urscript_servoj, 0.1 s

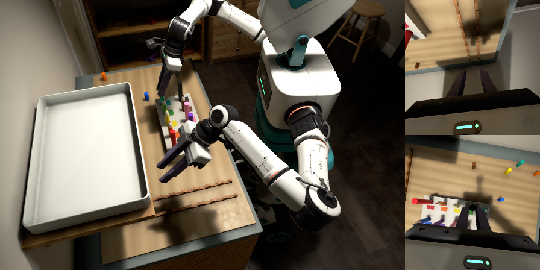R joints 115 22 -92 90 -83 86 57, 523 -47 189, 34 8 -94, 22 -98 0, 18. L joints 135 70 -111 127 -105 82 -111, 496 329 202, 66 15 -73, -22 98 0, 39. Torso joints 234. Base. Camera 403 792 929, -3 -64 -77, -100 4 0
servoj([2.0127, 0.3826, -1.5979, 1.5785, -1.4529, 1.5093, 0.9887]) # right
rq_move(219) # right
servoj([2.3526, 1.2156, -1.9422, 2.2121, -1.8396, 1.4293, -1.9445]) # left
rq_move(177) # left
set_torso([0.234])
set_base([0.000, 0.000, 0.0000])

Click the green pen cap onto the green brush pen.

servoj([2.0137, 0.3868, -1.5946, 1.5977, -1.4475, 1.5131, 1.0036]) # right
rq_move(254) # right
